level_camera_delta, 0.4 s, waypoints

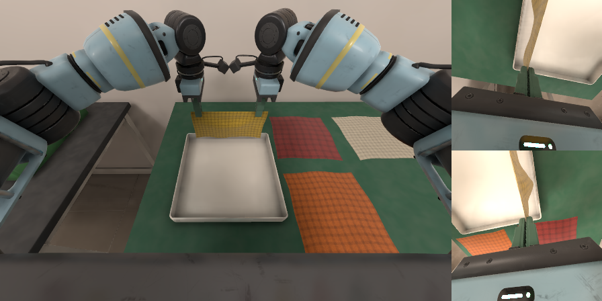R 105 305 397, -1 100 0, -1 0 100, 2. L -88 308 400, 0 100 -1, 0 -1 -100, 2. Base. Head 0 52. Camera 479, 0 79 62, 100 0 0

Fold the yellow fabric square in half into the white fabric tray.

R500520520506500500499 L500520516506499501498 B500500500 E503500
